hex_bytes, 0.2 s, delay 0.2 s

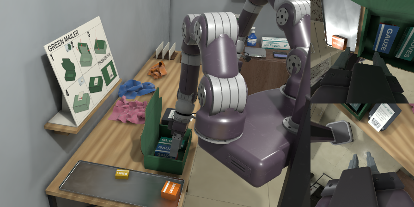R 310 596 1246, -21 97 -15, -57 0 82, 28. L 81 734 953, -17 96 -21, 25 25 94, 71. Base. Camera 841, 0 49 87, 100 0 0

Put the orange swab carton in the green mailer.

800804802800800800B4C7C760983F7177D98732D5800800800
